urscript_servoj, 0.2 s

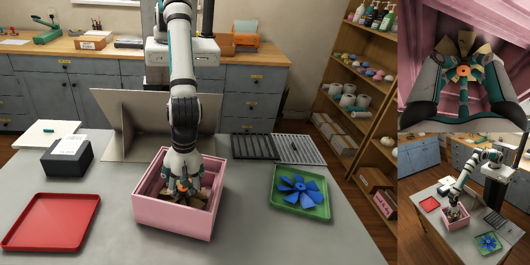R joints -1 60 71 0 49 146, 719 12 65, 0 0 -100, -83 -56 0, 34, tips 0 -25 146, 25 -8 147, 14 20 146, -15 21 146, -24 -8 146. Torso joints 804. Base. Camera 1216 -32 599, -82 13 -56, 13 99 5
servoj([-0.0155, 1.0505, 1.2323, 0.0030, 0.8569, 2.5552])
rq_move(200)
set_thumb([0.000, -0.025, 0.146])
set_index([0.025, -0.008, 0.147])
set_middle([0.014, 0.020, 0.146])
set_ring([-0.015, 0.021, 0.146])
set_little([-0.024, -0.008, 0.146])
set_torso([0.804])
set_base([0.000, 0.000, 0.0000])

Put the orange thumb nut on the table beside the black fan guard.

servoj([-0.0160, 1.0524, 1.2289, 0.0019, 0.8595, 2.5477])
rq_move(214)
set_thumb([0.000, -0.021, 0.146])
set_index([0.020, -0.007, 0.147])
set_middle([0.012, 0.016, 0.146])
set_ring([-0.012, 0.017, 0.146])
set_little([-0.020, -0.006, 0.146])
